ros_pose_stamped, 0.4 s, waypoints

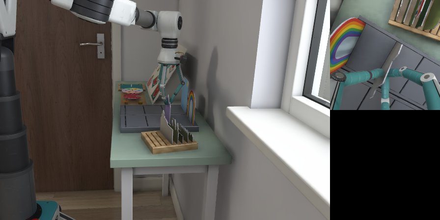R 610 7 898, 0 0 -100, -100 -7 0, 3, tips 0 -8 200, 6 4 200, -6 4 200. Camera 528 -1184 1234, 6 95 -30, 100 -5 3
pose: {position: {x: 0.6100, y: 0.0072, z: 0.8980}, orientation: {x: 0.731, y: -0.682, z: -0.001, w: 0.000}}
gripper: {position: 0.0030}
thumb: {thumb_x: 0.0000, thumb_y: -0.0085, thumb_z: 0.1996}
index: {index_x: 0.0064, index_y: 0.0041, index_z: 0.1997}
middle: {middle_x: -0.0064, middle_y: 0.0043, middle_z: 0.1997}

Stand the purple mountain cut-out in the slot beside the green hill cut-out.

pose: {position: {x: 0.6105, y: 0.0079, z: 0.9197}, orientation: {x: 0.731, y: -0.682, z: -0.001, w: 0.001}}
gripper: {position: 0.0073}
thumb: {thumb_x: 0.0000, thumb_y: 0.0081, thumb_z: 0.1925}
index: {index_x: -0.0144, index_y: -0.0078, index_z: 0.1888}
middle: {middle_x: 0.0143, middle_y: -0.0087, middle_z: 0.1889}
